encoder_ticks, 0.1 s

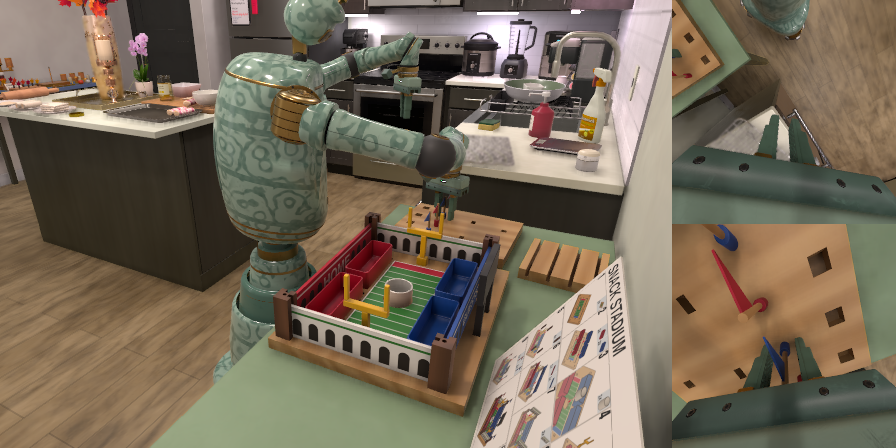R joints 86 21 -93 91 108 -100 58, 492 -63 41, 0 0 -100, -70 72 0, 31. L joints 111 59 -82 116 150 -129 120, 429 266 266, -1 -1 -100, -25 97 0, 15. Torso joints 283. Base. Camera 111 -1271 566, 5 91 -41, 100 -6 0
3031,2284,993,3086,3276,912,2711,31,3314,2714,1113,3369,3760,578,3419,15,283,0,0,2048

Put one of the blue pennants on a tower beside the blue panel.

3031,2284,993,3086,3275,912,2711,0,3314,2714,1113,3369,3760,578,3419,15,283,0,0,2048
